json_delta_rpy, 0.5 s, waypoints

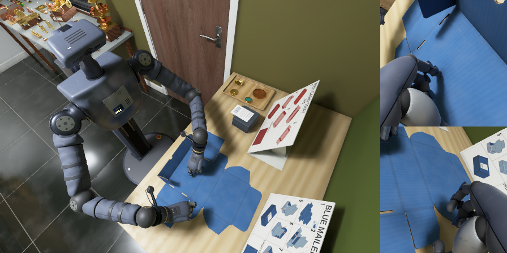R 620 -174 68, 9 11 -99, 61 78 14, 30, tips 16 16 107, 16 78 108, 6 44 74, -10 40 66, -21 39 60. L 532 32 22, 14 13 -98, -8 99 12, 70, tips 15 12 123, 15 -102 125, 6 -44 75, -10 -40 66, -21 -39 60. Base. Camera 778 -205 969, -39 37 -84, 79 60 -9

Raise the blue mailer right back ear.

{"right": {"position": {"x": 24.6, "y": -2.3, "z": -68.5}, "rotation": {"roll": -3.3, "pitch": 1.6, "yaw": 9.0}, "thumb": {"thumb_x": 0.0, "thumb_y": 0.7, "thumb_z": 0.0}, "index": {"index_x": 0.0, "index_y": -0.1, "index_z": 0.1}, "middle": {"middle_x": 0.0, "middle_y": 0.2, "middle_z": 0.5}, "ring": {"ring_x": -0.1, "ring_y": 0.8, "ring_z": -0.5}, "little": {"little_x": 0.4, "little_y": 0.0, "little_z": -0.2}}, "left": {"position": {"x": -3.6, "y": 4.2, "z": -13.5}, "rotation": {"roll": 3.0, "pitch": 1.3, "yaw": -0.6}, "grip": 0.58, "thumb": {"thumb_x": 0.0, "thumb_y": 0.2, "thumb_z": 0.4}, "index": {"index_x": 6.7, "index_y": 11.0, "index_z": 3.0}, "middle": {"middle_x": -0.1, "middle_y": 0.7, "middle_z": 0.6}, "ring": {"ring_x": -0.1, "ring_y": -0.1, "ring_z": -0.3}, "little": {"little_x": 0.3, "little_y": 0.0, "little_z": 0.0}}}
